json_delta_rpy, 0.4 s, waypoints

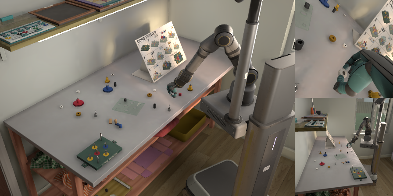R 355 259 50, -1 0 -100, 100 0 -1, 8, tips 14 23 90, 15 52 91, 5 36 59. Base. Camera -951 1144 1110, 72 -40 -57, -48 -88 0

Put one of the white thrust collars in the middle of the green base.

{"arm": {"position": {"x": -0.1, "y": -0.4, "z": 20.6}, "grip": 0.09, "thumb": {"thumb_x": 0.0, "thumb_y": 0.6, "thumb_z": -0.4}, "index": {"index_x": -0.1, "index_y": -1.8, "index_z": -0.7}, "middle": {"middle_x": 0.0, "middle_y": 0.0, "middle_z": -0.1}}}
